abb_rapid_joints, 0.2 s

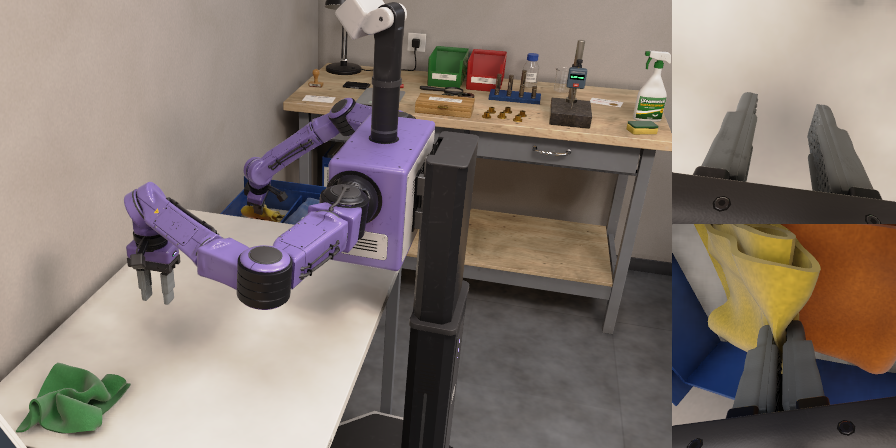R joints 82 51 60 69 -99 -65 53, 583 -497 87, 21 -44 -87, 0 89 -45, 7. L joints 96 85 89 115 -50 -115 -20, 428 394 324, 0 0 -100, 100 4 0, 40. Torso joints 745. Base. Camera -303 1505 1159, 26 -85 -46, -95 -30 2
T_ROB_R: MoveAbsJ [82.0,50.7,59.6,68.9,-99.1,-64.7,52.5], vmax, fine, tool0;
T_ROB_R: g_MoveTo 7.4;
T_ROB_L: MoveAbsJ [95.5,85.4,88.9,114.9,-49.7,-115.0,-20.0], vmax, fine, tool0;
T_ROB_L: g_MoveTo 39.6;
Set_torso [744.6];
Set_base [0.0,0.0,0.0];

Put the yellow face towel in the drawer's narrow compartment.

T_ROB_R: MoveAbsJ [81.0,49.2,59.7,69.0,-98.1,-63.3,53.4], vmax, fine, tool0;
T_ROB_R: g_MoveTo 4.2;
Set_base [-0.1,0.0,0.0];
